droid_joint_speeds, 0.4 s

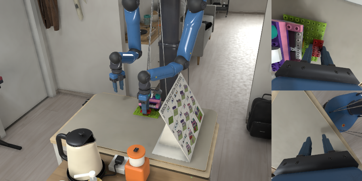R joints 0 -10 122 0 -112 -61, 360 -215 99, 0 0 -100, -87 49 0, 37. L joints -27 13 86 0 -99 -61, 469 15 47, 0 0 -100, 100 4 0, 31. Torso joints 736. Base. Camera 1712 520 938, -79 -36 -49, -38 92 -6

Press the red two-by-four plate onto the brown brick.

[0.00, 0.00, 0.01, 0.00, 0.00, 0.00, 0.60, -0.01, -0.01, 0.04, -0.01, -0.03, 0.00, 1.00, -0.001, 0.000, 0.000, 0.000]
